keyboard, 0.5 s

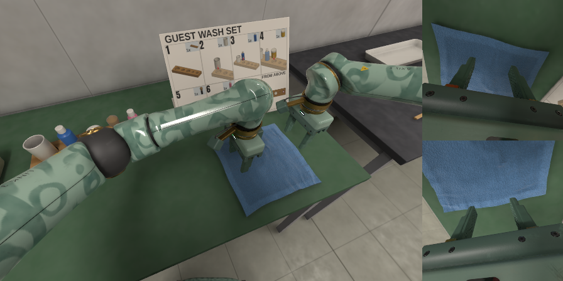R 257 449 367, 0 100 0, -38 0 93, 60. L 77 450 289, 0 100 0, -37 0 93, 60. Base. Head 0 52. Camera 1330, 0 79 62, 100 0 0

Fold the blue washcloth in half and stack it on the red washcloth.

R> d4 f53 s2 e2 L> f53 w5 e2
